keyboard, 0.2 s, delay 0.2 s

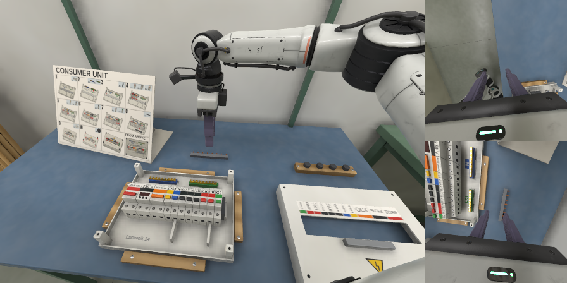R -8 354 416, 0 100 -1, 10 1 100, 41. L -424 311 86, 0 100 0, 9 0 100, 55. Base. Camera 474, 0 67 75, 100 0 0

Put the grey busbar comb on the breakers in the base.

R> a1 f32 w4
